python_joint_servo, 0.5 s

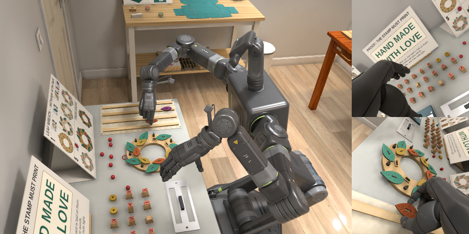R joints 109 58 -100 109 115 -56 -36, 457 -166 875, 0 0 -100, 19 98 0, 14, tips 15 26 124, 15 68 125, 7 44 69, -10 41 62, -22 40 56. L joints 119 76 -62 109 89 -101 32, 425 383 1109, 2 0 -100, -100 0 -2, 96, tips 15 12 123, 21 -106 124, 4 -106 125, -13 -107 122, -28 -104 102. Torso joints 184. Base. Camera 597 1098 1898, -16 -77 -62, -98 17 3
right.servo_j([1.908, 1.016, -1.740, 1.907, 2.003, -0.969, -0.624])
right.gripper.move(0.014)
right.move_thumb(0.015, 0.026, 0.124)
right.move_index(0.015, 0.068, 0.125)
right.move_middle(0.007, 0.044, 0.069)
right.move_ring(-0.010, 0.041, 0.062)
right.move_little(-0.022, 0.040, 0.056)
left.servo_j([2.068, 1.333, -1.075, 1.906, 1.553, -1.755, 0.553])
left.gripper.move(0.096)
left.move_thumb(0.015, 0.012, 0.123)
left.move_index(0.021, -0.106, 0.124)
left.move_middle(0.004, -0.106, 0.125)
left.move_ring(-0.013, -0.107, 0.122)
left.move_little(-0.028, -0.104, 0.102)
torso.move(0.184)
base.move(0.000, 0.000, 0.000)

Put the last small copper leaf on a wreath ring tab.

right.servo_j([2.017, 0.764, -1.841, 1.982, 1.718, -0.836, 0.016])
right.gripper.move(0.000)
right.move_thumb(0.015, 0.031, 0.124)
right.move_index(0.015, 0.063, 0.125)
right.move_middle(0.007, 0.043, 0.070)
right.move_ring(-0.010, 0.041, 0.061)
right.move_little(-0.021, 0.040, 0.055)
left.servo_j([2.070, 1.333, -1.074, 1.906, 1.554, -1.757, 0.554])
